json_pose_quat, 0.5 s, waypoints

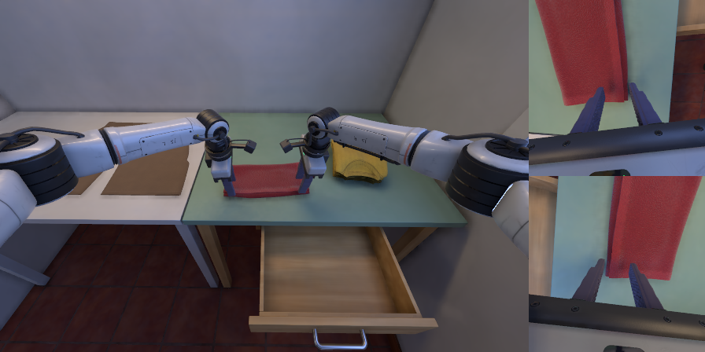R 633 -95 850, 16 7 -98, 98 12 17, 47. L 608 138 850, 18 -3 -98, -98 -12 -17, 47. Base. Head 3 45. Camera 151 4 1361, 70 4 -71, 5 -100 0
{"right": {"position": [0.633, -0.095, 0.850], "rotation": [0.038, 0.659, 0.746, 0.082], "gripper": 0.047}, "left": {"position": [0.608, 0.138, 0.850], "rotation": [0.047, -0.743, 0.663, -0.077], "gripper": 0.047}, "base": [0.000, 0.000, 0.000], "head": [0.052, 0.787]}

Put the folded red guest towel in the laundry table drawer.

{"right": {"position": [0.636, -0.097, 0.822], "rotation": [0.039, 0.661, 0.745, 0.082]}, "left": {"position": [0.610, 0.138, 0.822], "rotation": [0.048, -0.740, 0.666, -0.078]}, "head": [0.053, 0.788]}
